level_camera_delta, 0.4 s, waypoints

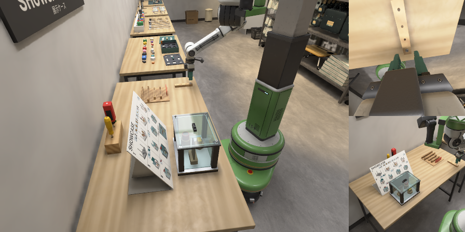R 95 695 1419, 0 100 1, -11 0 99, 39. Base. Camera 768, -2 60 80, 100 4 0

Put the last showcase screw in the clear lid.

R502541501500500500500
